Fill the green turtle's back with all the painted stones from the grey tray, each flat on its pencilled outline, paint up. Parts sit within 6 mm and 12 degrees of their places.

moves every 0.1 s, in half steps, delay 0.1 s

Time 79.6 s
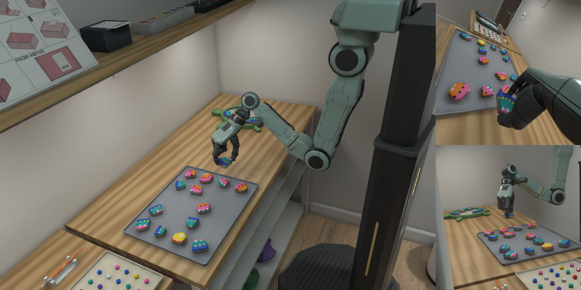C532 R495701549492600495407491464032t520521649i520589650m508554576r487552568e586692526

R509498628502536502500
R509498628502536502500
R509498630502536502500
R509498630502536504500
R509498630502536504500
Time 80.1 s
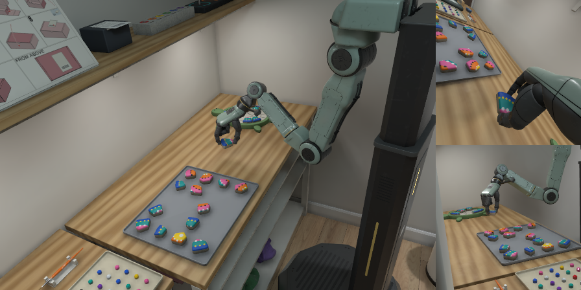C532 R498700584489599498401489497032t520521649i520589650m508554576r487552568e583690536

R509498630502534502500
R509500630502534502500
R509502630502536504500
R509502628504536504500
R509500628504536504500
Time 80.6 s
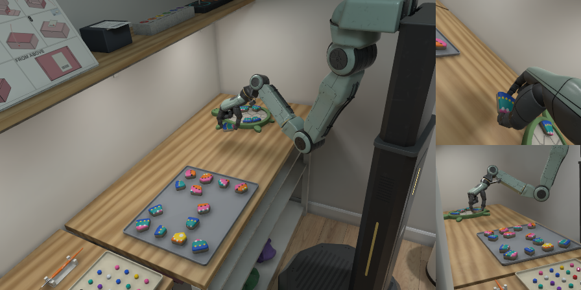C532 R500701620486599502405486529032t520521649i520589650m508554576r487552568e580685549

R509502628504536504500
R507504628504536504500
R507504630504536502500
R509504630504536502500
R508504626506536503500
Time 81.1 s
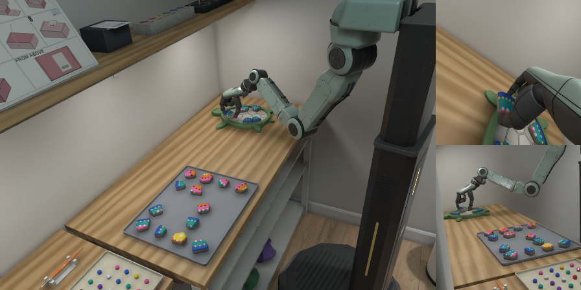C532 R503702655486599508421484559032t520521649i520589650m508554576r487552568e576677565

R507502610506532503500
R503502590504526502500
R502502566504520500500
R501500546504514500500
R500500524
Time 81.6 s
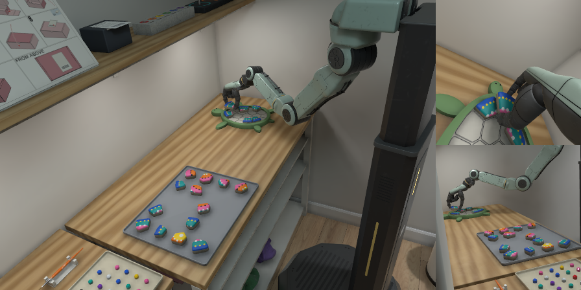C532 R504703678487598512435482574032t520521649i520589650m508554576r487552568e572669576

R499498508
hold
hold
hold
hold
